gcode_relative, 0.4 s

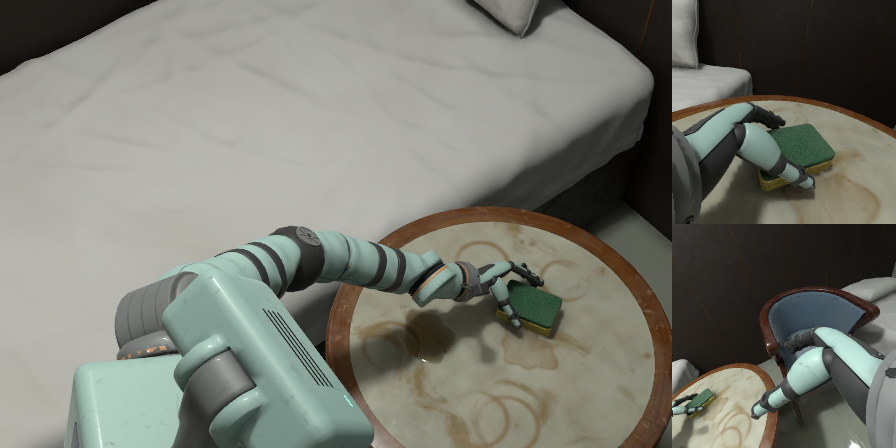R 507 15 837, 34 77 -55, 91 -41 -1, 81, tips 13 -10 103, 18 89 104, 3 90 105. L 677 421 559, 57 -53 -63, -68 -73 0, 79, tips 13 6 104, 18 -85 106, 3 -85 105. Camera 152 -391 1982, 15 59 -79, 96 -27 -2

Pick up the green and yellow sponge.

T1 G91 G1 X0.0 Y-0.1 Z0.0
T2 G91 G1 X0.6 Y-1.3 Z-1.2 A0.0 B0.0 C0.0 S77.8
